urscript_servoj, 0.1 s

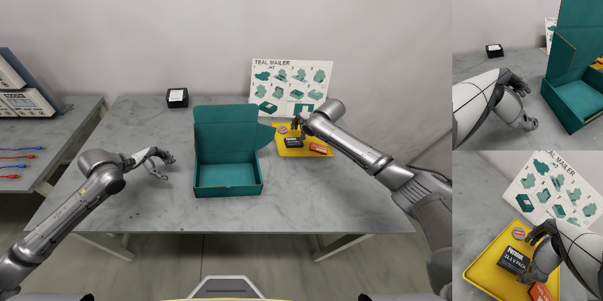R joints 39 47 -42 86 39 -59 37, 750 -338 78, 0 0 -100, 100 6 0, 70, tips 12 8 134, 26 94 135, 7 94 135, -11 44 72. L joints 4 47 -20 127 46 -57 51, 529 221 106, -4 -57 -82, -100 6 0, 60, tips 12 -13 134, 25 -89 136, 6 -89 135, -12 -89 131. Torso joints 794. Base. Head 0 49. Camera 132 0 670, 65 0 -76, 0 -100 0
servoj([0.6810, 0.8172, -0.7290, 1.5011, 0.6726, -1.0252, 0.6524]) # right
rq_move(82) # right
set_thumb([0.012, 0.008, 0.134]) # right
set_index([0.026, 0.094, 0.135]) # right
set_middle([0.007, 0.094, 0.135]) # right
set_ring([-0.011, 0.044, 0.072]) # right
servoj([0.0772, 0.8118, -0.3502, 2.2245, 0.8005, -0.9933, 0.8879]) # left
rq_move(108) # left
set_thumb([0.012, -0.013, 0.134]) # left
set_index([0.025, -0.089, 0.136]) # left
set_middle([0.006, -0.089, 0.135]) # left
set_ring([-0.012, -0.089, 0.131]) # left
set_torso([0.794])
set_base([0.000, 0.000, 0.0000])
set_head([0.0000, 0.8557])

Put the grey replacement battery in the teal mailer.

servoj([0.6589, 0.7836, -0.7452, 1.4403, 0.6370, -0.9618, 0.6343]) # right
rq_move(81) # right
set_thumb([0.012, 0.007, 0.134]) # right
set_index([0.026, 0.094, 0.136]) # right
servoj([0.0782, 0.8113, -0.3507, 2.2236, 0.8007, -0.9935, 0.8878]) # left
rq_move(107) # left
set_thumb([0.013, -0.013, 0.134]) # left
set_middle([0.006, -0.089, 0.136]) # left
set_base([0.000, 0.000, 0.0001])
set_head([0.0017, 0.8557])
